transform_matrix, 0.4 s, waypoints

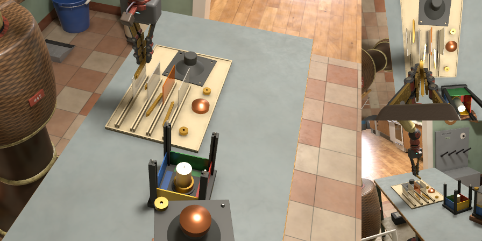R 488 166 218, -1 3 -100, 98 20 0, 8. Base. Camera 977 -570 881, -31 62 -72, 88 47 2
matrix: -0.200 0.980 -0.005 0.488 0.979 0.200 0.033 0.166 0.033 0.002 -0.999 0.218; gripper: 0.008
base: 0.000 0.000 0.000

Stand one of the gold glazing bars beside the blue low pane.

matrix: -0.219 0.976 -0.005 0.579 0.975 0.219 0.050 0.046 0.050 0.006 -0.999 0.241; gripper: 0.000
